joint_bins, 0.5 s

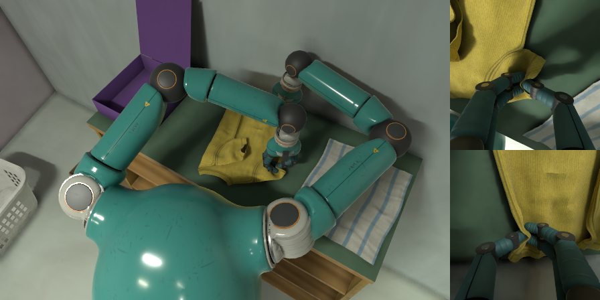R joints 112 72 -66 102 100 -86 -22, 545 -175 864, 7 17 -98, 19 97 18, 0, tips 0 -4 141, 12 7 143, -12 7 143. L joints 152 9 -92 81 -60 78 18, 344 -196 866, 2 6 -100, 19 -98 -6, 0, tips 0 4 141, 12 -8 145, -12 -7 144. Torso joints 323. Base. Camera -194 -193 1758, 53 15 -83, 19 -98 -6

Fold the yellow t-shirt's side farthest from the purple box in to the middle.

122 132 132 129 131 138 123 0 128 128 128 128 127 128 128 128 128 128 128 128 128 128 128 128 0 128 128 128 128 128 128 128 128 128 128 128 128 128
